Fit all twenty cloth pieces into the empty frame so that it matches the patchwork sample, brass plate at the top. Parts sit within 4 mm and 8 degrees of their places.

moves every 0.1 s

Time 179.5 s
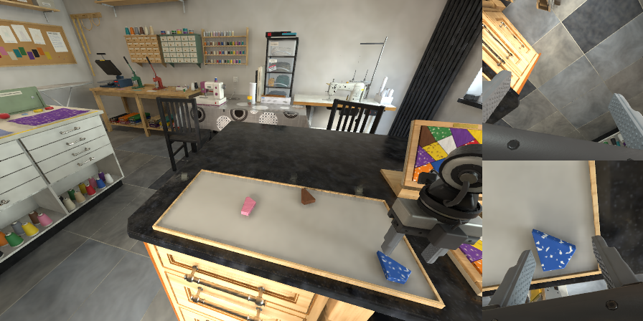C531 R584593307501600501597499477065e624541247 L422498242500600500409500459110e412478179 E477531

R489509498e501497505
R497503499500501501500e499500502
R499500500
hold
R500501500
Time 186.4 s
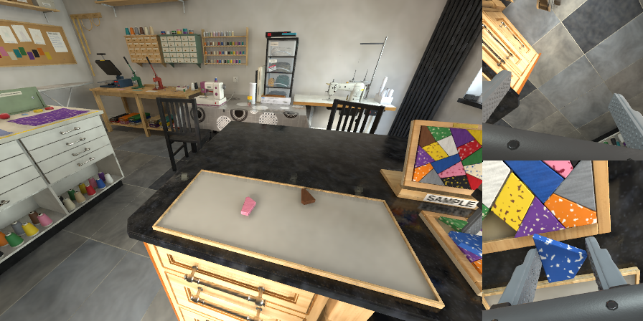C531 R625586310500600500472500404051e623541239 L422499242500600500409500459110e412478179 E477531

R539500506500533499500e502497510
R539500506500533499500e502500512
R539500507501533500500e502498513
R539501506501533500500e502500515
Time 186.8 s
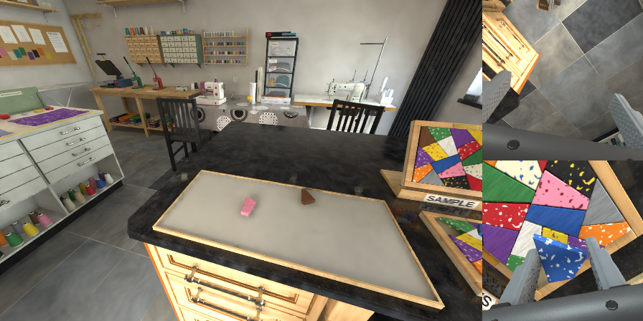C531 R642586313500600500429500430051e624540244 L422498242500600500409500459110e412478179 E477531

R539501506500533499500
R539503506500533499500
R539505506500533499500
R539506506500533499500
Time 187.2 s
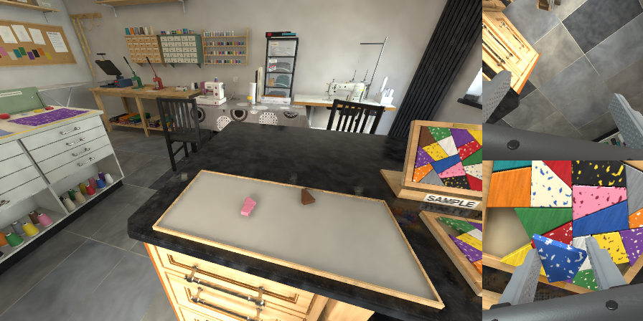C531 R659588316500600500404500473051e624539253 L422498242500600500409500459110e412478179 E477531

R538507506500532499500
R535509506500529499500
R531510505500525499500
R522510504500518499500
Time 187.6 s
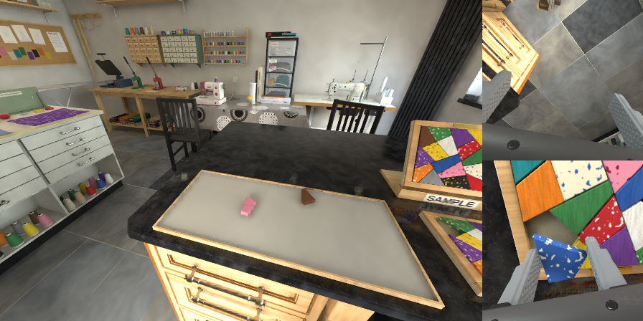C531 R674591318500600500401500517051e623538268 L422498242500600500409500459110e412478179 E477531

R513510503500511499500
R506506501500505499500
R502502500
hold
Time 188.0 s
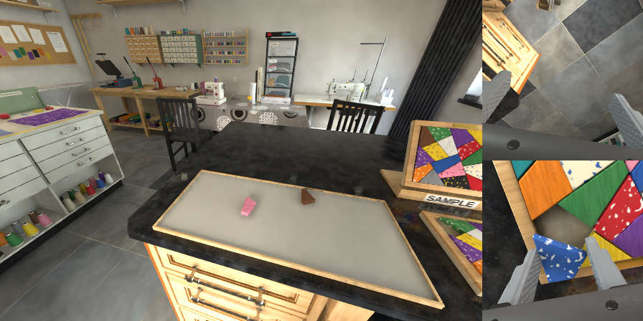C531 R677594319501600500404501527051e622538273 L422498242500600500409500459110e412478179 E477531

hold
R499502501
R499505500
R500506499
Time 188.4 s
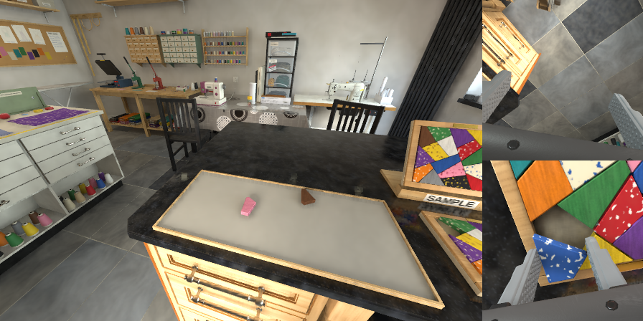C531 R677595319501600500404501527051e622538273 L422498242500600500409500459110e412478179 E477531

R500506500
R501505501
R501503501
hold
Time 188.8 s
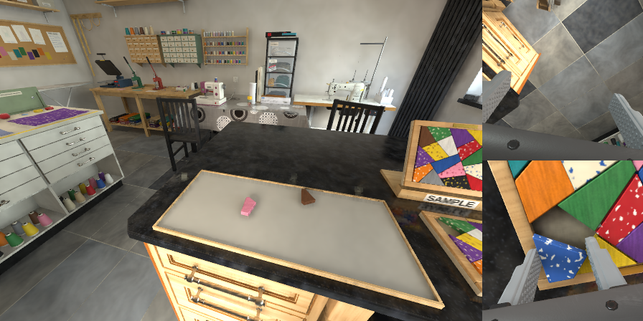C531 R678597319501600500404501526051e621538274 L422498242500600500409500459110e412478179 E477531

R500501500
hold
hold
R500500500500500500510
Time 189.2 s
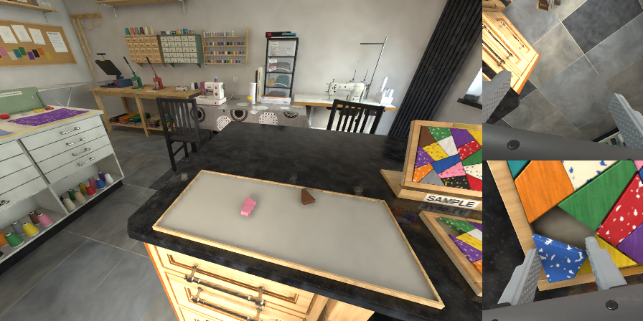C531 R678597319501600500404501527051e621539274 L422498242500600500409500459110e412478179 E477531

R500500500500500500507
hold
hold
R500498500
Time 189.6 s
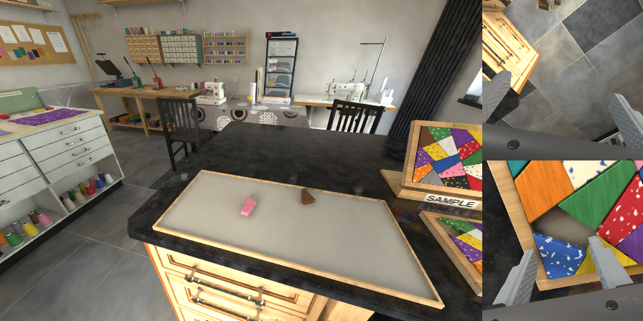C531 R678597319501600500404501527058e621539274 L422498242500600500409500459110e412478179 E477531

R500492500
R499487500
R493486502500497500500
R485487506500493500500e503502486
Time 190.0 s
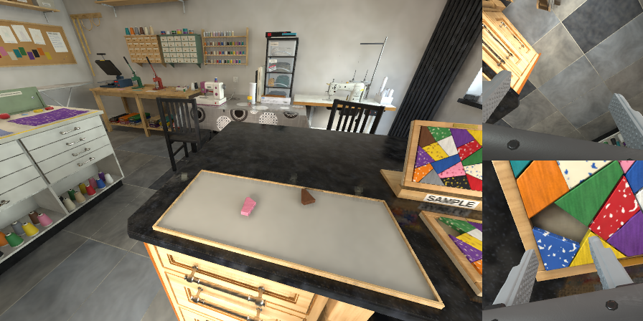C531 R675592320501600500403501523058e622537272 L422498242500600500409500459110e412478179 E477531

R471489511500485500500e505504479
R457491516500479501500e504504478
R446493519500473500500
R438494522500469500518
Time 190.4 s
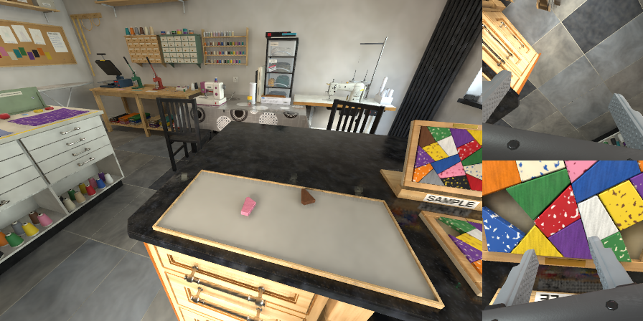C531 R656588327501600500401501490058e624539263 L422498242500600500409500459110e412478179 E477531

R435497523500468501500
R434498524500468501500
R435499524499467501500e498501512
R434500524499467501500e497503519
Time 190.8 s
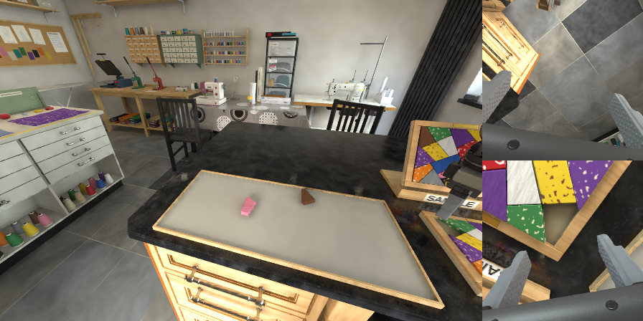C531 R628587337501600500417501445076e624539264 L422498242500600500409500459110e412478179 E477531

R434501524500467501500
R435501523500468501500
R435501523499468501500
R435500524499468501500
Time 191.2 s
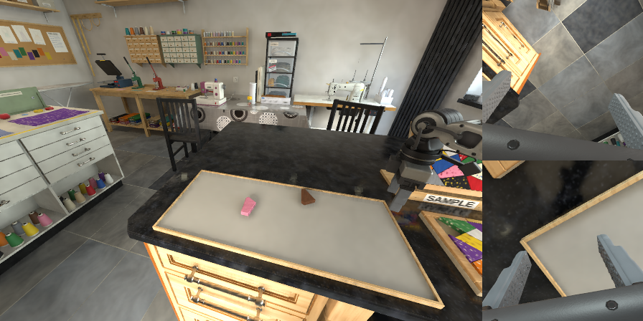C531 R600588346501600500452500412076e621538275 L422498242500600500409500459110e412478179 E477531

R436501524500468501500
R436503523500468500500
R436505523500468500500
R436506523500468501500
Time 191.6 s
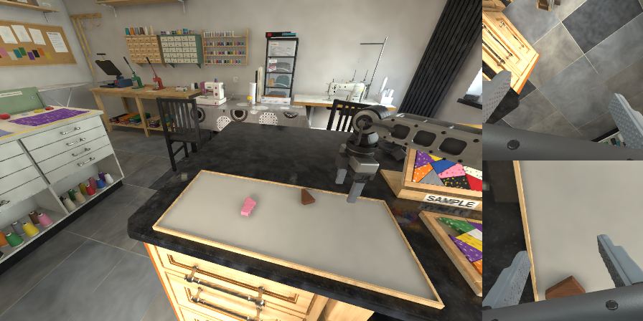C531 R572589356501600500499500400076e612536293 L422498242500600500409500459110e412478179 E477531

R442508521500471501500
R451509518501476500500e472498532
R466510513501483500500e478499522
R480510507500490500500e486499513
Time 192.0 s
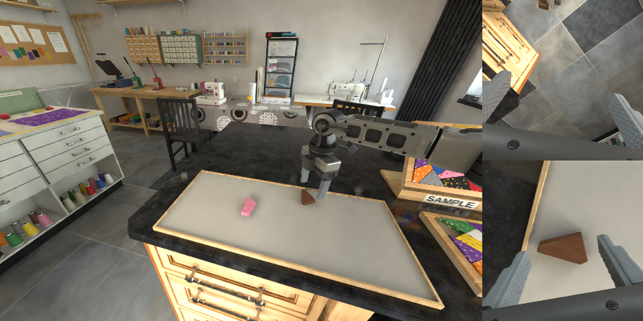C531 R553593362501600500531500405076e601535307 L422499242500600500409500459110e412478179 E477531

R491506503500495501500
hold
hold
R500500500
hold
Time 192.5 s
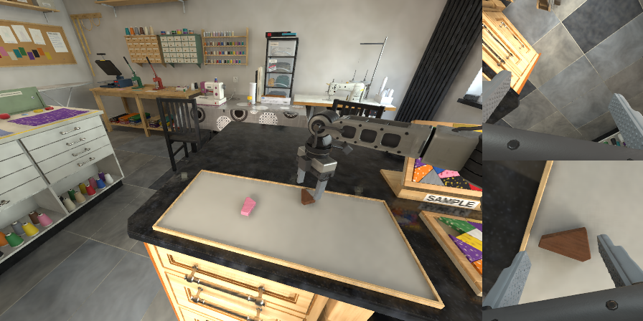C531 R551594363500600500533500406076e599535309 L422498242500600500409500459110e412478179 E477531

R500504500
R500512500
R501515500500501500500
R501511500
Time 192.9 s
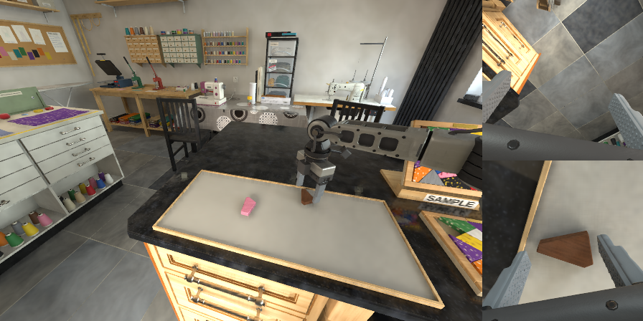C531 R551598363500600500533500406076e599536309 L422498242500600500409500459110e412478179 E477531

R500506500
hold
hold
R500500500500500500481
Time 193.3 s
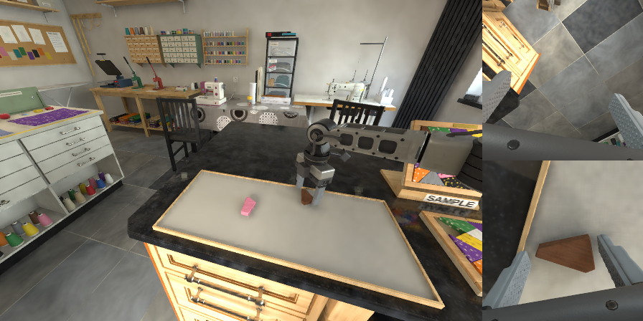C531 R551600363500600500533500405076e599537309 L422498242500600500409500459110e412478179 E477531

hold
hold
hold
R500499500500500500494
R500493500
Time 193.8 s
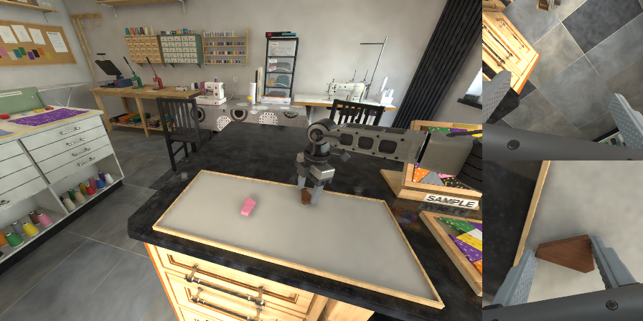C531 R552599363500600500533500405061e599537309 L422498242500600500409500459110e412478179 E477531

R500487500
R500484500
R500484500
R500490500
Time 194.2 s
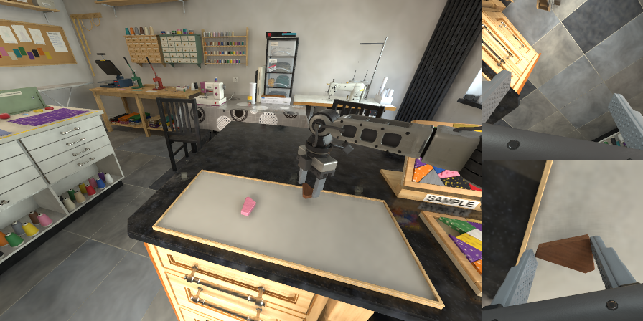C531 R551593363500600500533500405061e599535309 L422498242500600500409500459110e412478179 E477531

hold
R500500500
hold
R501499499
R507493497
R515487495
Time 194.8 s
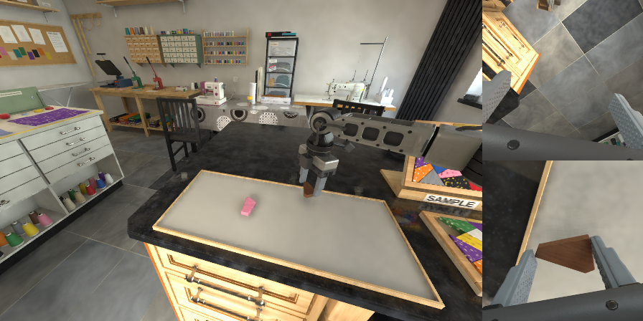C531 R553591362500600500533500405061e600535308 L422498242500600500409500459110e412478179 E477531

R529487490
R543490484
R555493480
R561496478
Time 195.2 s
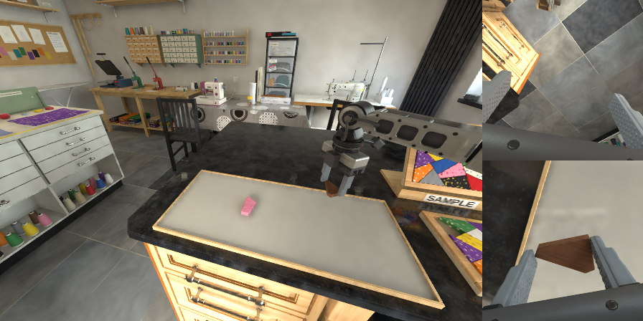C531 R570587356500600500533500405061e610535296 L422498242500600500409500459110e412478179 E477531

R564498477
R565500476
R564500476
R564500477e511505463
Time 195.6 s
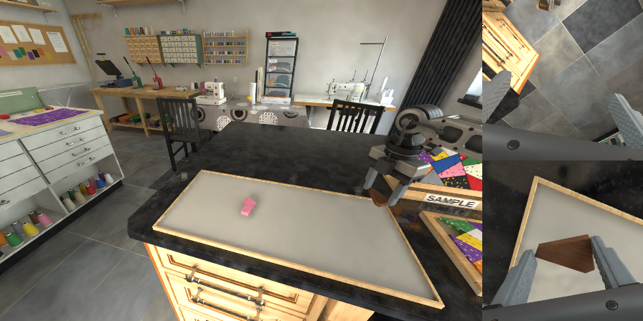C531 R598586347500600500533500405061e620537278 L422498242500600500409500459110e412478179 E477531

R564502477e509507467
R563505477e506507472
R557509479e504504477
R549512482
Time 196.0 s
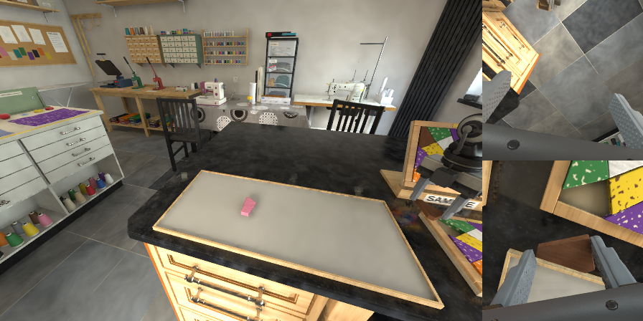C531 R625589337499600500533500405061e623540265 L422499242500600500409500459110e412478179 E477531

R535515487
R521516493
R510510497500500499500
hold
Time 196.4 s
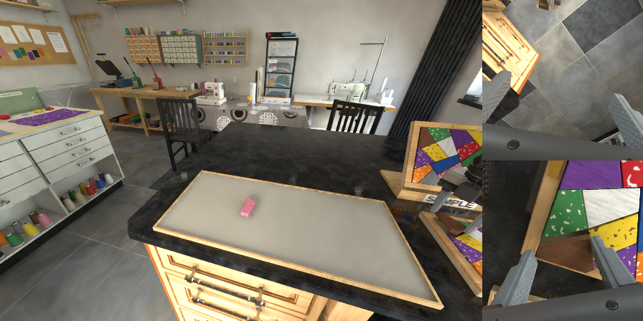C531 R636595333500600500533500405061e624540262 L422499242500600500409500459110e411478179 E477531

hold
hold
R499502501
R499505501
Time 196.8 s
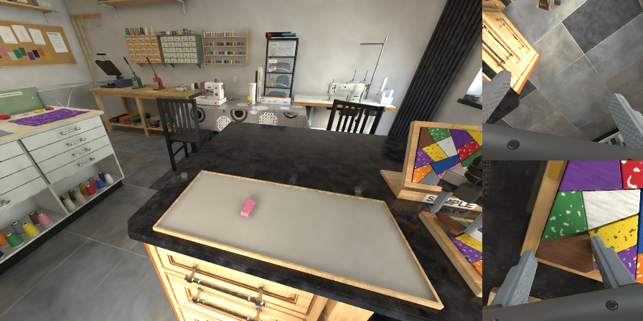C531 R635595334500600500533500405061e624540262 L422499242500600500409500459110e412478179 E477531

R499506500
R500506500
R500505500
R500504500
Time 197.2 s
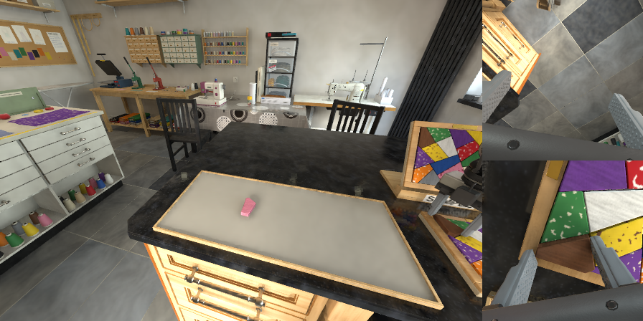C531 R635598334500600500533500405061e624540262 L422499242500600500409500459110e412478179 E477531

hold
hold
hold
hold
R500500500500500500510
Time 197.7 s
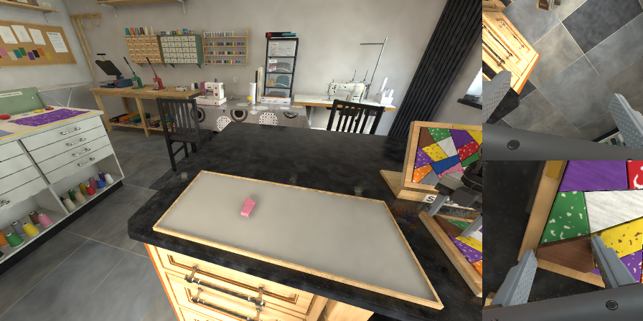C531 R635598334500600500533500405061e624540262 L422499242500600500409500459110e412478179 E477531

R500500500500500500507
hold
hold
R500499500
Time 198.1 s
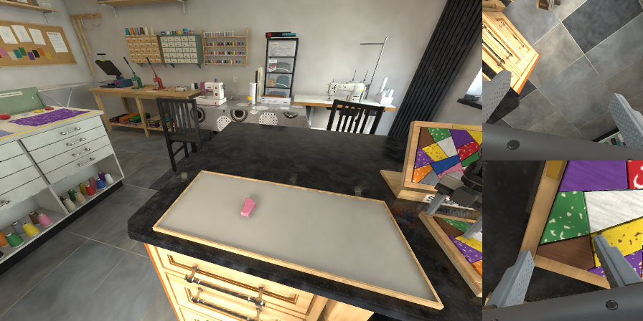C531 R635598334500600500533500405068e624540262 L422499242500600500409500459110e412478179 E477531

R500493500
R499486500
R493485501500499500500
R484487502500497500500
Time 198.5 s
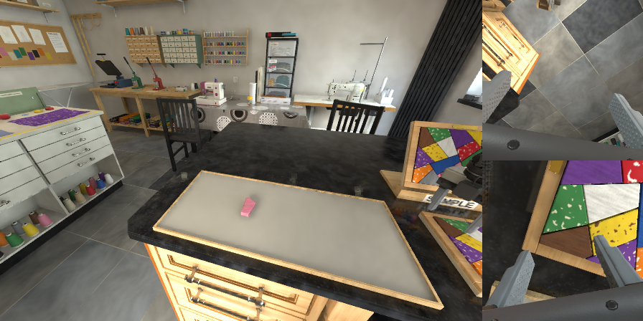C531 R633593334500600500534500406068e624540262 L422499242500600500409500459110e412478179 E477531

R470489505500493500500
R456491508500490500500e499503507
R444493510500488500500
R437494511500486500481
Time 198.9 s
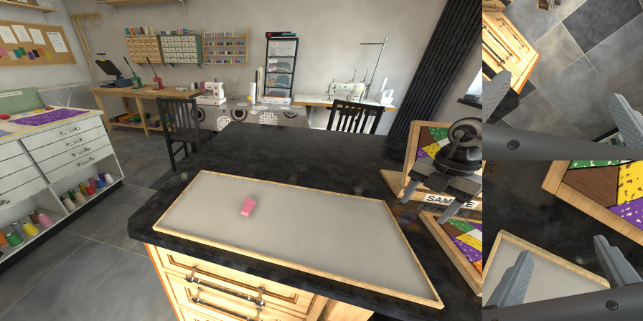C531 R613589337501600500548500412066e623540265 L422499242500600500409500459110e412478179 E477531

R433496511500485501500
R433498512500485501500
R433499512499485500500
R433500511499486500500
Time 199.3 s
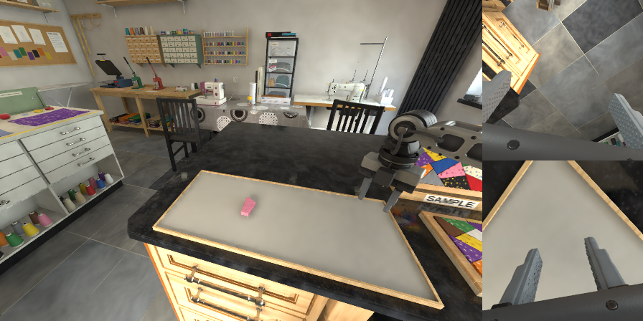C531 R584588342501600500566499425049e620537277 L422499242500600500409500459110e412478179 E477531

R434500511500486501500
R434500511500485501500
R434500511500485501500
R433500512500485500500e467495545
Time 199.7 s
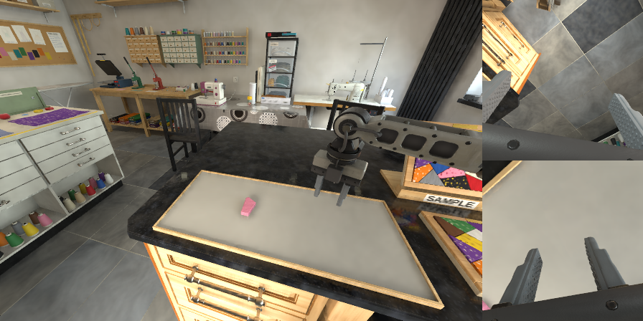C531 R555588346500600500581499442049e611536296 L422499242500600500409500459110e412478179 E477531

R434501512500486500500e463494544
R434502512500486501500e459494541
R434505511500485501500e454495538
R435507511501485500500e449498535
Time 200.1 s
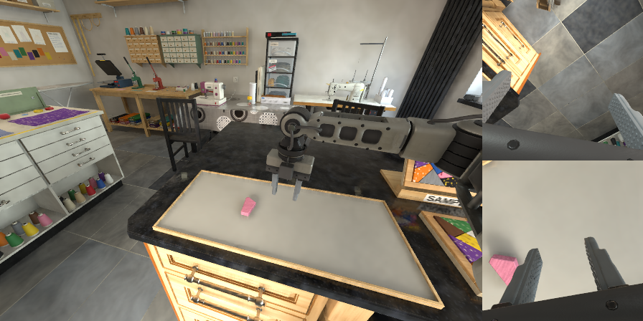C531 R526589350501600500592499461049e592533314 L422498242500600500409500459110e412478179 E477531

R441508510501487500500
R449509508500489501500
R464510506500492501500
R479510504501495500500
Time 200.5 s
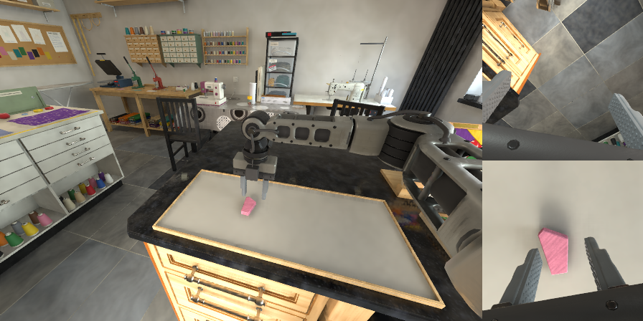C531 R507593353501600500597499475049e573534323 L422498242500600500409500459110e412478179 E477531

R491507502
R497502501500500501500
hold
hold
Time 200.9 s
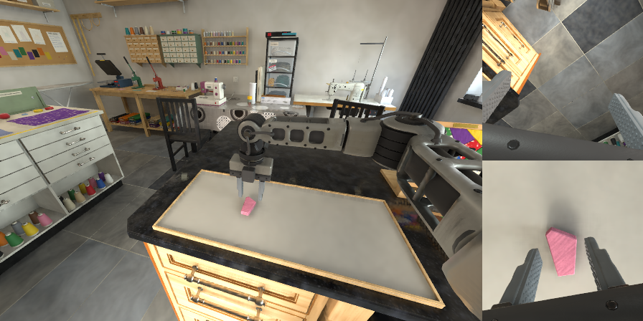C531 R505594353500600500597500476049e571535324 L422498242500600500409500459110e412478179 E477531

hold
hold
R501500500
hold
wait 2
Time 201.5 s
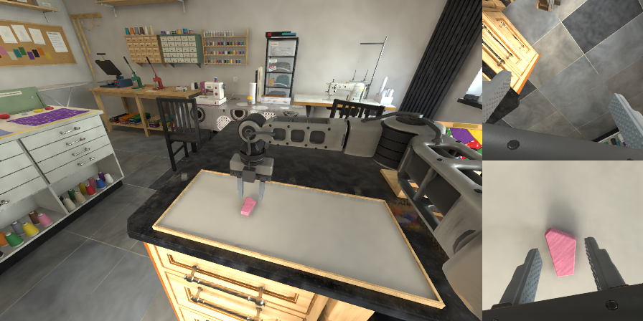C531 R506594353500600500597500476049e571535324 L422498242500600500409500459110e412478179 E477531

R500507499
R500514499
R500514500
R500509501
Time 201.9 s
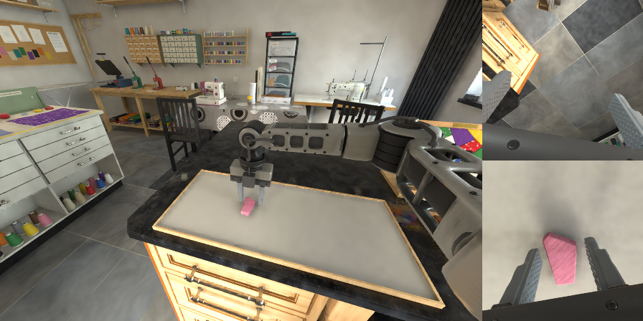C531 R505599353500600500597500475049e571536324 L422498242500600500409500459110e412478179 E477531

R500504500
hold
hold
R500500500500500500481
hold
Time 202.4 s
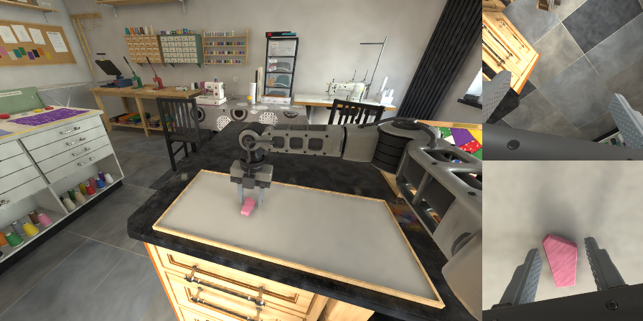C531 R506599353500600500597500475038e571537324 L422498242500600500409500459110e412478179 E477531

hold
hold
R500499500
R500493500500500500494
R500487500
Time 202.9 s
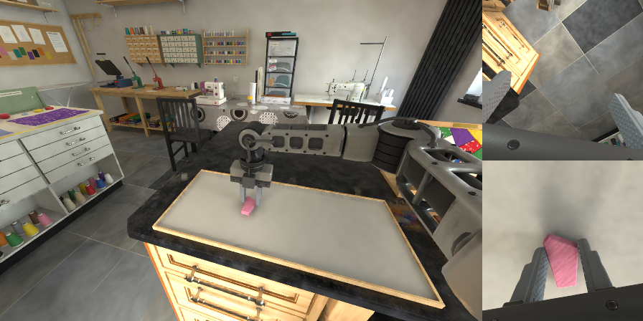C531 R506598353500600500597500476035e571536324 L422498242500600500409500459110e412478179 E477531

R500484500
R500484500
R500490500
hold
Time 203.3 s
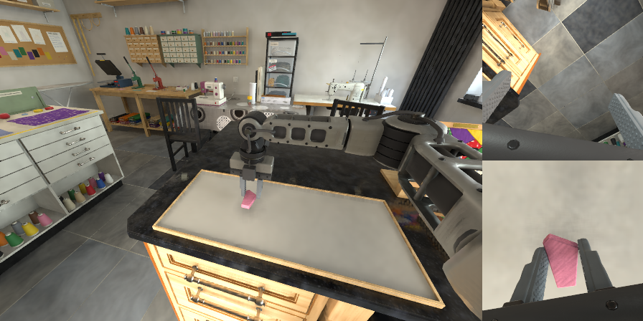C531 R506592353500600500597500476035e572534324 L422498242500600500409500459110e412478179 E477531

hold
R506495498500502500500
R516491496500506500500
R531490492500511500500
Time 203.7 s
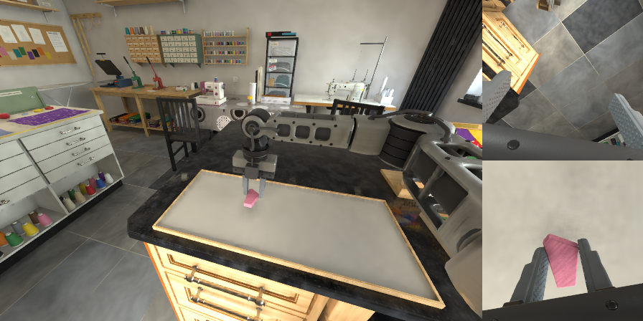C531 R509590352500600500596500472035e575533323 L422498242500600500409500459110e412478179 E477531

R544493488500516500500
R555494486500520500500
R562494484499523500500
R565495483499524500500
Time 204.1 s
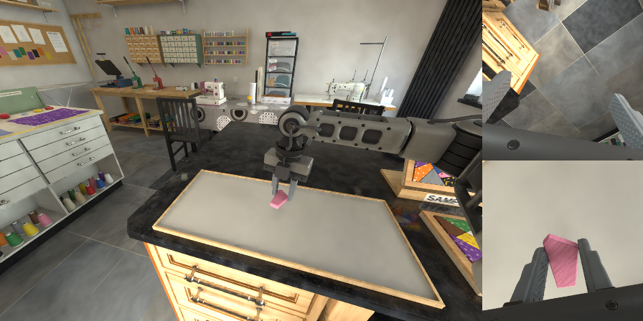C531 R531587347500600500584500446035e595533312 L422498242500600500409500459110e412478179 E477531

R566496483500524500500
R566497483500524499500
R566498482499524499500
R565499482499524500500
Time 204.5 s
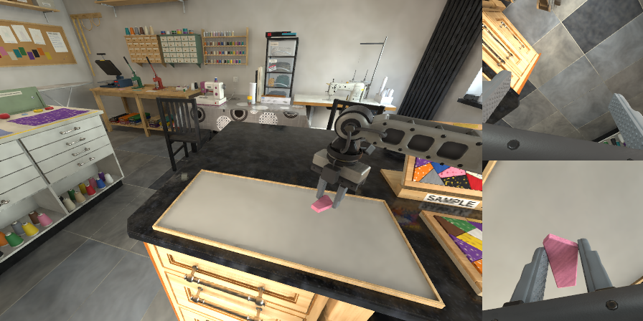C531 R560586340500600501559500419035e613536292 L422498242500600500409500459110e412478179 E477531

R565500483499524500500
R565500483500524499500
R566500483500524499500e513508452
R566500483500524500500e509510455
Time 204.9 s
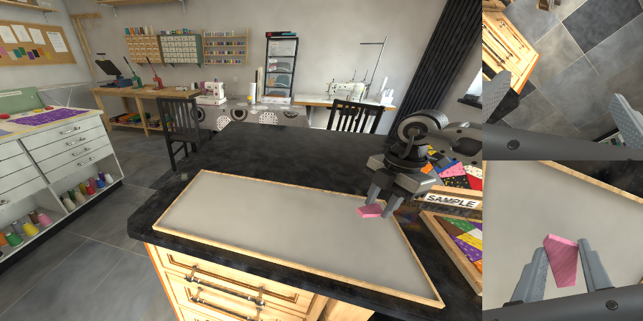C531 R588586333500600500527500404035e623538270 L422498242500600500409500459110e412478179 E477531

R565500483500524500500e505509462
R565500483500524499500
R565501483499524499500
R565501483499524500500
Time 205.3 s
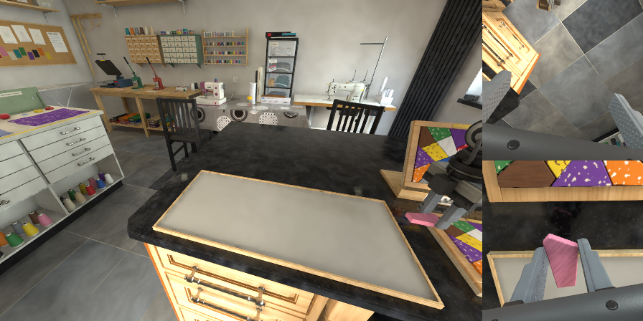C531 R617586326500600500490500400035e624541255 L422499242500600500409500459110e412478179 E477531

R565502483500524499500e500501485
R565504483500524499500e499503489
R565505484500524499500e500500498
R566506484500524499500e500498504
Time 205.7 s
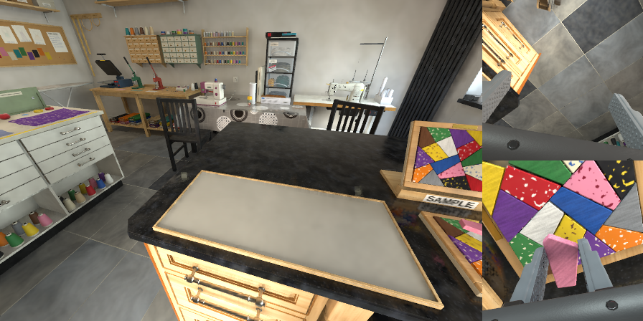C531 R645588319499600500455499410035e624541250 L422499242500600500409500459110e412478179 E477531

R565507484500524499500e500499511
R558508486501522499500e501497517
R550510489500518498500e500497522
R536510492500513498500e500501521
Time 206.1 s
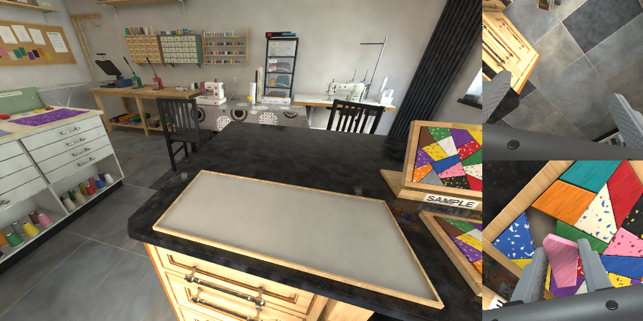C531 R670592312499600500429499430035e624540257 L422498242500600500409500459110e412478179 E477531

R522509496500508499500e499501516
R510505500
hold
hold
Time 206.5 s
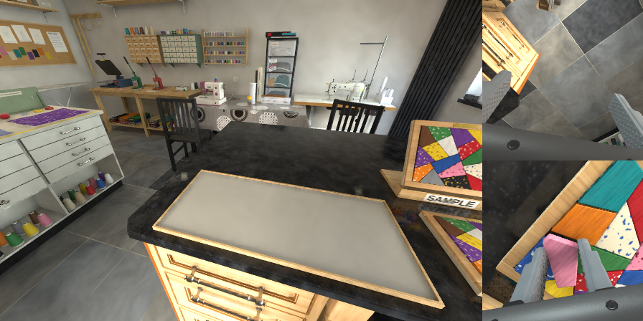C531 R676594311500600500424500435035e624540262 L422498242500600500409500459110e412478179 E477531

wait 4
R499501501
hold
hold
hold
